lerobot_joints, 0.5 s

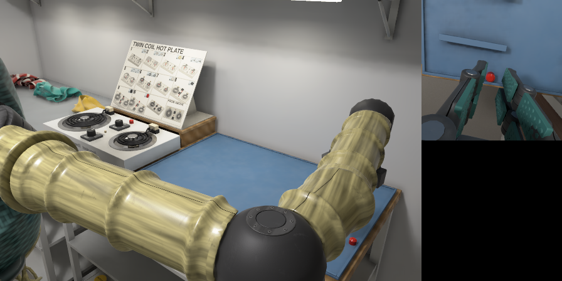R joints 123 88 58 98 -88 -91 -73, 601 -691 947, 0 1 -100, 99 -12 -1, 24. Torso joints 615. Base. Camera -146 -884 1444, 71 58 -41, 63 -77 0
{"j1.pos": 122.9, "j2.pos": 87.9, "j3.pos": 58.0, "j4.pos": 98.3, "j5.pos": -88.1, "j6.pos": -90.7, "j7.pos": -73.2, "grip.pos": 21, "t1.pos": 614.9, "forward.pos": 0.0, "left.pos": 0.0, "turn_left.pos": 0.0}

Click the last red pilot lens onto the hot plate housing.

{"j1.pos": 122.3, "j2.pos": 88.1, "j3.pos": 56.9, "j4.pos": 97.8, "j5.pos": -89.5, "j6.pos": -89.3, "j7.pos": -73.8, "grip.pos": 21, "t1.pos": 614.9, "forward.pos": 0.1, "left.pos": 0.0, "turn_left.pos": 0.0}
